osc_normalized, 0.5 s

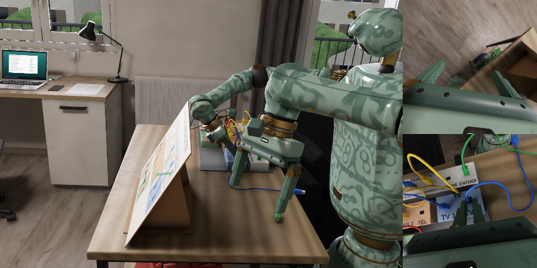R 451 -242 65, -63 1 -78, 2 100 0, 14. L 503 344 237, 20 15 -97, 57 -82 -1, 110. Base. Camera 662 932 582, -7 -93 -36, -100 5 6

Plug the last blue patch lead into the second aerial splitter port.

[-0.005, 0.001, -0.041, 0.000, 0.000, 0.000, 0.99, 0.000, 0.000, 0.000, 0.000, 0.000, 0.000, -1.00, 0.000, 0.000, 0.000]
